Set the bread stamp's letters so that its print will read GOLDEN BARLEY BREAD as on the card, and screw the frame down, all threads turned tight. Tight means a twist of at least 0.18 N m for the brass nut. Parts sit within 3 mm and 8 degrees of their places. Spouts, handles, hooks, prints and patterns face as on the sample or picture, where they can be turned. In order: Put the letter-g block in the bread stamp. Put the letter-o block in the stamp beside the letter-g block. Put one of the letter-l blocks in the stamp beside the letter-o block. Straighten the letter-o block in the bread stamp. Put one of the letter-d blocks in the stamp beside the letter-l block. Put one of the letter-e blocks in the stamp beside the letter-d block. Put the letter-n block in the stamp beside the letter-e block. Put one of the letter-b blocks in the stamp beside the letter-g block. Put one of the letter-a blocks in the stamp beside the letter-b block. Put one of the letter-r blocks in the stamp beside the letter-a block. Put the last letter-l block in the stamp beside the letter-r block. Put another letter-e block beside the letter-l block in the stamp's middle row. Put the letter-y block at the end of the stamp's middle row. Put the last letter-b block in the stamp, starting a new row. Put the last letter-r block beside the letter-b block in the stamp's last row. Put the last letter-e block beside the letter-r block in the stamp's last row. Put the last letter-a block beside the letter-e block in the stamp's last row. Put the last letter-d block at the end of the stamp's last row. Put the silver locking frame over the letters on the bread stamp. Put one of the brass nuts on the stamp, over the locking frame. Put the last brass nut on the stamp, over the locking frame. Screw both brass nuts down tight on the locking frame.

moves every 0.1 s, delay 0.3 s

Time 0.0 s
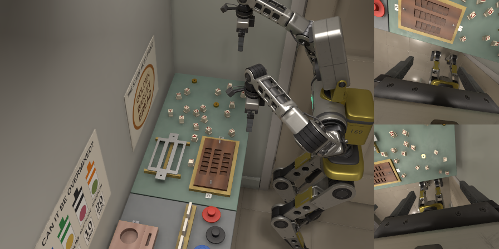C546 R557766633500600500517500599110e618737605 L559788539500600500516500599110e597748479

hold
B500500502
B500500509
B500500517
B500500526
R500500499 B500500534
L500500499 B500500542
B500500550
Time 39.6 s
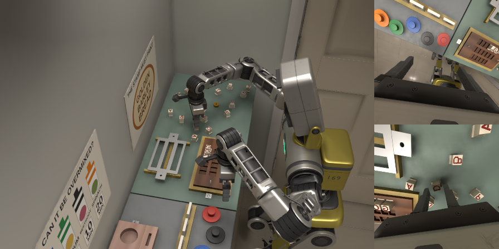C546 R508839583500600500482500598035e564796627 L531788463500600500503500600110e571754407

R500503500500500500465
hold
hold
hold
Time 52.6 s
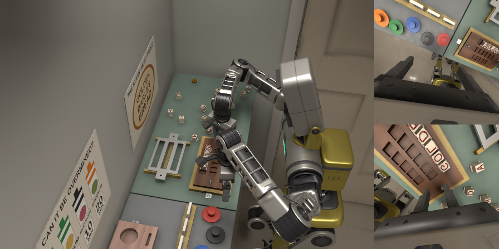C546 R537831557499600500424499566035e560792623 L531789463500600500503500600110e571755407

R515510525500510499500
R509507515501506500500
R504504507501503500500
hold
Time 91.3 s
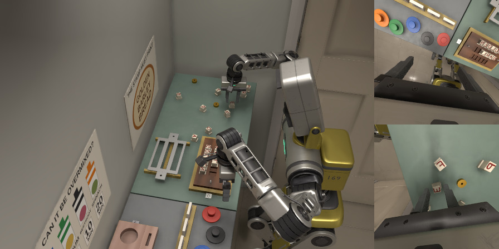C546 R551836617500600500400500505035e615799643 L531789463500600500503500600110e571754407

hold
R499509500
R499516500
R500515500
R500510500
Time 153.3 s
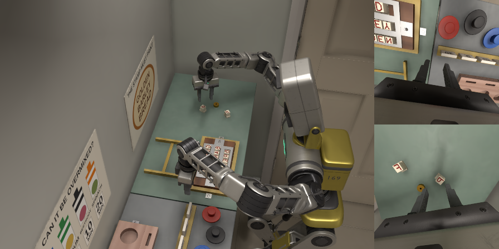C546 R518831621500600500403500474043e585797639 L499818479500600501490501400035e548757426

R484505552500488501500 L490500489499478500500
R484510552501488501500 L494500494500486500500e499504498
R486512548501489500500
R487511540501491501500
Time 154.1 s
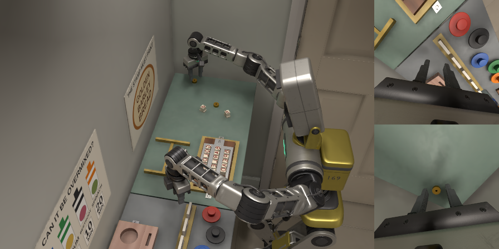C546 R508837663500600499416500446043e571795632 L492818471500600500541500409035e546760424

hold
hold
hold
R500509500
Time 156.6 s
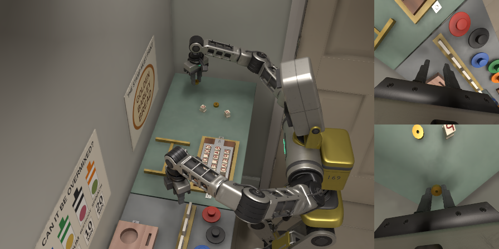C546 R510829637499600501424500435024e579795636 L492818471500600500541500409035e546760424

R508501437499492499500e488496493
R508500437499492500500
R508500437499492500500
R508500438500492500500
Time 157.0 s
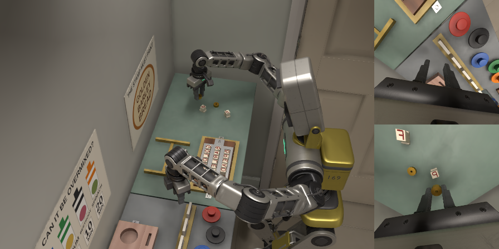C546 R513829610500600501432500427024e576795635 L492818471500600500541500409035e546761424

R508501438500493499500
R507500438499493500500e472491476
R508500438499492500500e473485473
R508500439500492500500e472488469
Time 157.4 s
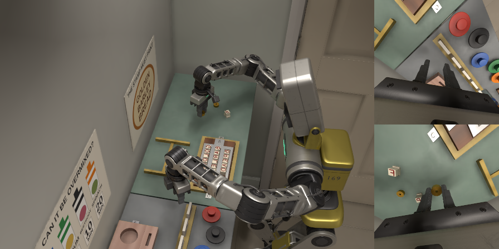C546 R516829583500600501441501419024e565795628 L492818471500600500541500409035e547761424

R508500439500492500500e471491463
R508500439499493500500
R508500440499493500500
R508500439499492500500
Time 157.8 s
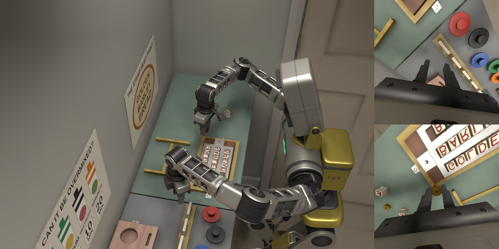C546 R518829556500600501451501413024e552789614 L492818471500600500541500409035e546760424

R508500439500492500500
R508500440500493500500e485493448
R507502446499493500500e490494452
R506504454499494500500
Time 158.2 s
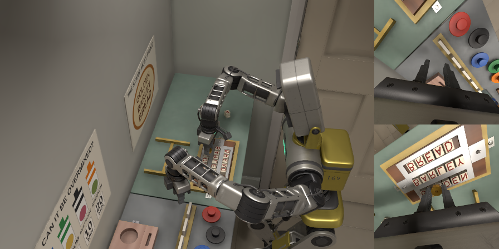C546 R521829529500600500462500408024e541788593 L492818471500600500541500409035e546760424

R504505467499496500500
R502506480
R501504492500499501500
R500501498
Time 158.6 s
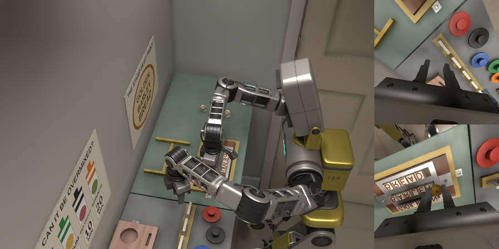C546 R523831506500600500471500404024e537787575 L492818471500600500541500409035e546760424

hold
hold
R496503502
R492506504
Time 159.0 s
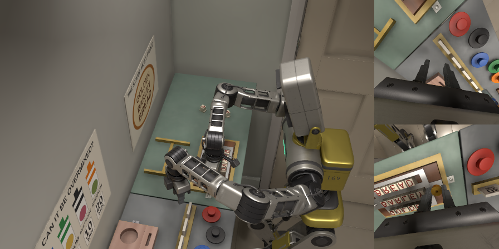C546 R524832503500600500472500404024e537787573 L492818471500600500541500409035e546760424

R494507503
R498506501
R500505500
R500504500
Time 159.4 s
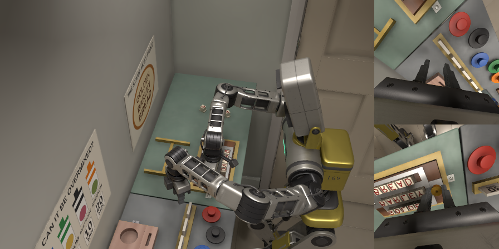C546 R522834504500600500472500404024e537788573 L492818471500600500541500409035e546760424

R500504500
R500504500
R500505500
R500504500500500499510
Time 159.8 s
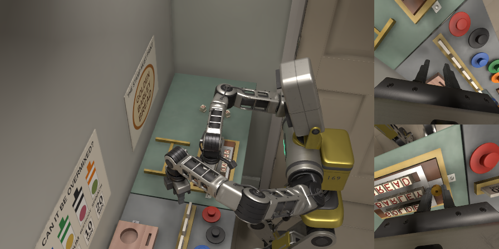C546 R521836504500600500472500404024e537790574 L492818471500600500541500409035e546760424

R500502500
hold
hold
R500499500
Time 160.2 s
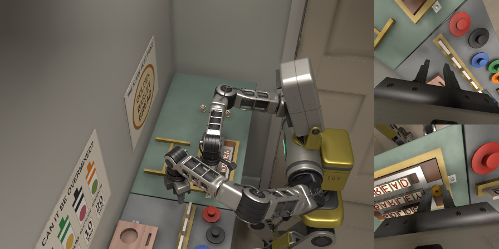C546 R521837504500600500472500404034e537791574 L492818471500600500541500409035e546760424

R500490500
R501480501
R501480505
R500485511500500500508
R501492522e503494522
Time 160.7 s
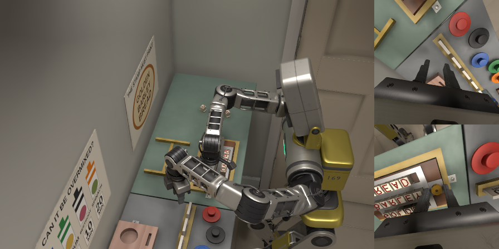C546 R521835504500600500472500404034e537789573 L492818471500600500541500409035e546760424

R502497533
R502500542500499500500
R503500546
R503500548
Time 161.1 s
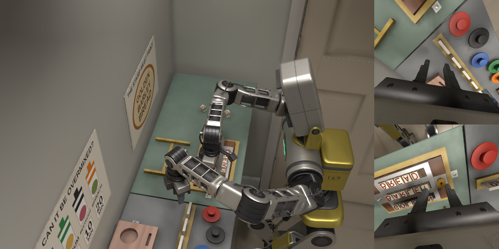C546 R522829511500600500472500404042e539786582 L492818471500600500541500409035e546760424

R503500549e517503545
R503500549e520503543
R503500548500499500500e523504542
R503500548
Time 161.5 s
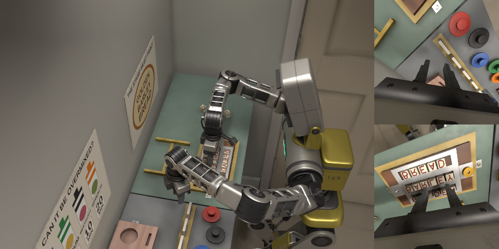C546 R524829531500600500473500404042e545788602 L492818471500600500541500409035e546760424

R503500548
R503500548
R503500548501499500500
R503500548
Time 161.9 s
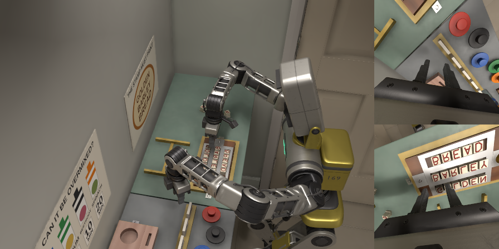C546 R526829553500600499474499404042e556791619 L492818471500600500541500409035e546760424

R502500548
R502500548e534503523
R503501549500499500500e535501520
R503502549
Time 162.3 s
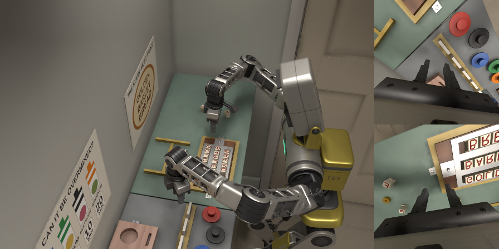C546 R528829574500600500475500403042e571794631 L492818471500600500541500409035e546760424

R503505548
R503511548
R503515547
R503515543501499500500
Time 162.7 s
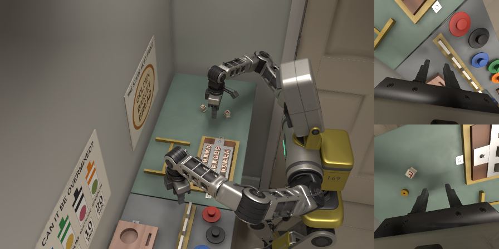C546 R530830595500600499475499403042e586796639 L492818471500600500541500409035e547761424

R502512537
R501510526
R501507515
R500504507
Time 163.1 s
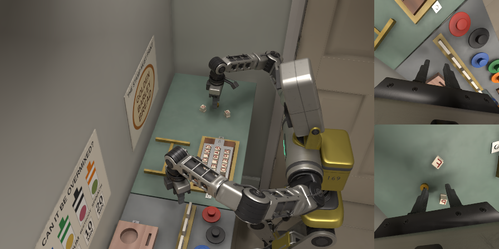C546 R532836615500600500476500403042e597799642 L492818471500600500541500409035e547761424

R500501502
hold
hold
R500509499
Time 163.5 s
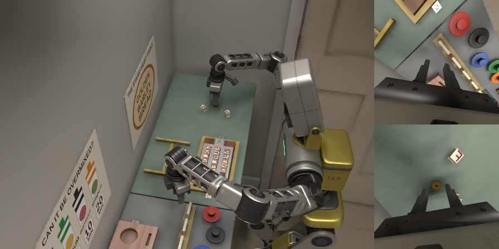C546 R532838621500600500476500403042e599799642 L492818471500600500541500409035e547761424

R500518499
R501518500
R501512500
R500506500
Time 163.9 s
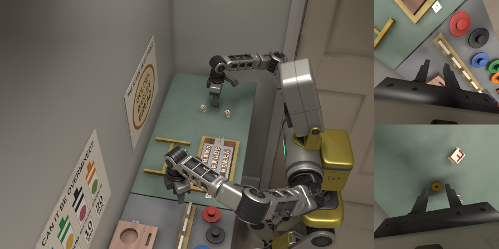C546 R532842621500600500476500403042e600800642 L492818471500600500541500409035e547761424

R500503500500500500460
R500501500500500500460
R500500500500500500466
hold
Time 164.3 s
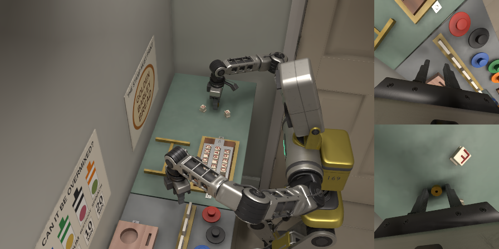C546 R532846621500600500476500403034e600800643 L492818471500600500541500409035e547761424

R500498500
R500491500
R500483499
R500478494500497500500
R500476486500493500500 L501500501500499500500
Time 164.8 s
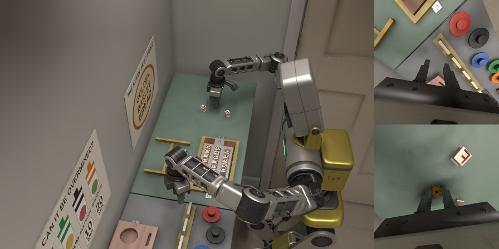C546 R532845621500600500476500403025e600800643 L492818471500600500541500409035e547761424

R502476473500488499500e487492497 L503500504500496500500
R502478462500482499500 L508500509500492500500
R503484452500477500500 L515500517500486500500
R503491446499475500500 L522500525500479500500
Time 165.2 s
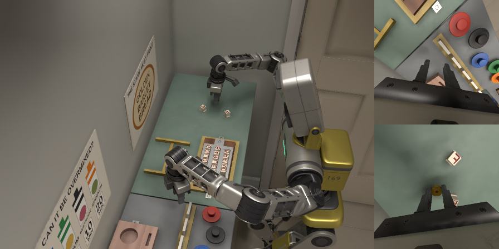C546 R532835616500600500483500401025e596798642 L492818472500600500542500409035e547760424

R503496444499474500500 L528499532500473500500
R504499444499473500500e466495485 L532501536500469500500
R504500443500473500500e463493481 L533509538500468500500
R503500444500474500500e461494477 L532518537500469500500
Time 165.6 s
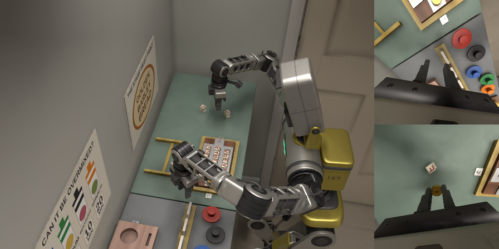C546 R533829595500600500518500402025e584796638 L500818480500600500564500423035e548755427

R503502450499476499500e464497475 L529524533500471500500
R503504457499480500500e471498478 L525524529501475500500
R502506470499486500500 L518520521501482499500
R501506482500491500500 L511515512501489499500
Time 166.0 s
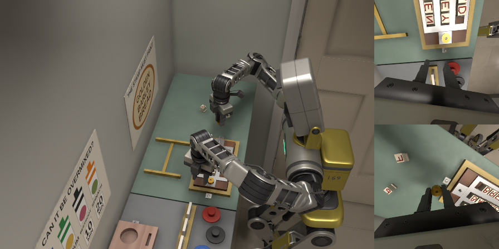C546 R534829570500600501556501417025e567794629 L515823496499600499592500460035e550749438

R500504492 L505508506
L502502502500499500500
R500500500
hold
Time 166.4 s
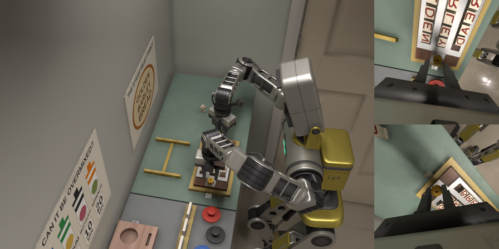C546 R534832559500600500571500429025e560794623 L522831504500600500599500483035e549747444

R499500499
R497503497
R495506495 L499501500
R496506496 L499507500
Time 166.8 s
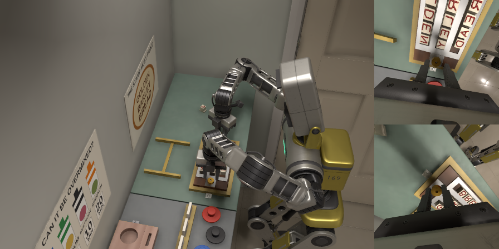C546 R534832558500600500570500429025e560794623 L522831504500600500599500483035e549747444

R498506499 L500514500
R500505500 L500514499
R500504501 L500510500
R500504500 L500505500
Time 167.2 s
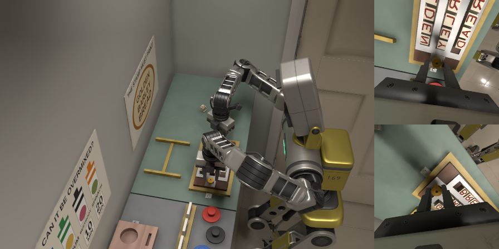C546 R533834557500600500570500429025e559795622 L522835504500600500599500483035e548748444

R500505500 L500502500500500500465
R500505500 L500501500
R500504500500503500500 L500501500500503500500
R500503500500521500500 L500502500500522500500
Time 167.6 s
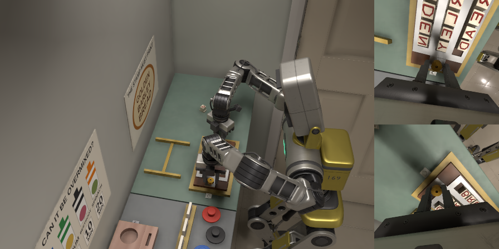C546 R533836557500600500570500429025e559796622 L522837504500600500599500483024e547749445

R500502500500542500500 L500502500500542500500
R499501500500553500500e502494502 L500503500500553500500
R499501500500556500500 L500503500500556500500
R499501500500557500500 L500503500500557500500
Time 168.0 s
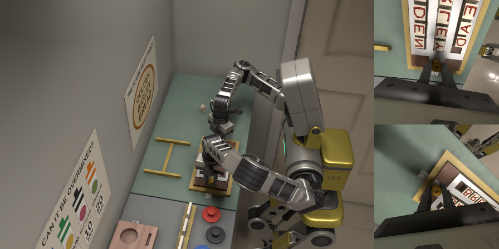C546 R533838557500600500544500410024e559796623 L522837504500600500588500453024e545752443

R499501500500557500500 L500503500500558500500e492515491
R499501500500557500500 L500503500500558500500
R499501500500557500500 L500503500500558500500
R499501500500557500500e501495500 L500503500500558500500
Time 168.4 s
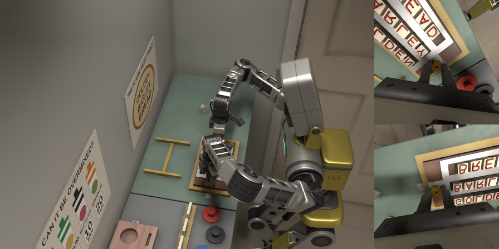C546 R533838557500600500462500408024e560794623 L522837504500600500523500403024e541758439

R499501500500557500500 L500503500500557500500
R499501500500557500500 L500503500500557500500e495512496
R499501500500557500500 L500503500500558499500
R499502500500557500500e501492499 L500503500500558500500
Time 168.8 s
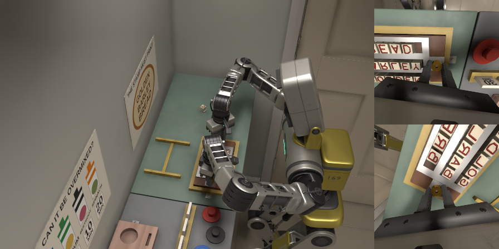C546 R533838557500600500405500469024e560793623 L522837504499600500441500419024e538765436

R499502500500557500500 L500503500500558500500
R499502500500557500500 L500503500500558500500
R500502500500557500500 L500503500500558500500e496511498
R500502500500557500500 L500503500499558500500
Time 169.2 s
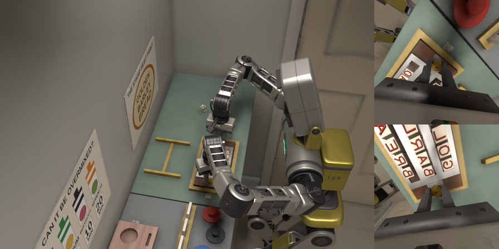C546 R533838557500600500414500552024e561790623 L522837504500600500400500492024e536770434

R499502500500557499500 L500503500499557500500
R499502500500557499500e501494499 L500503500500557500500e497510499
R499502500500557500500 L500503500500558500500
R500502500500557500500 L500503500500558500500
